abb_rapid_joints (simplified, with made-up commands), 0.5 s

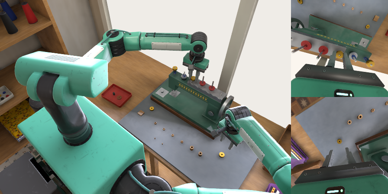R joints 87 54 -101 110 -97 78 -108, 541 -269 140, 0 0 -100, 25 97 0, 40. L joints 91 14 -88 72 90 -92 67, 682 24 261, 0 1 -100, -15 99 1, 23. Torso joints 737. Base. Camera -33 -382 1068, 44 47 -76, 68 -73 -6
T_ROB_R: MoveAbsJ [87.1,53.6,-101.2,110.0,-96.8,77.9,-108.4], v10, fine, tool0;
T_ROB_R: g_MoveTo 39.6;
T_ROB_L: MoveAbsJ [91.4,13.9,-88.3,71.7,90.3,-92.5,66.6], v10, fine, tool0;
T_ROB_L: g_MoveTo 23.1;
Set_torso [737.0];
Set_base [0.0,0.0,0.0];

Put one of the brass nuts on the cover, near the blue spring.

T_ROB_R: MoveAbsJ [86.9,53.6,-101.2,110.0,-97.0,77.7,-108.4], v10, fine, tool0;
T_ROB_L: MoveAbsJ [91.0,13.9,-88.3,72.0,89.9,-92.1,34.4], v10, fine, tool0;
T_ROB_L: g_MoveTo 0.2;
Set_torso [738.9];
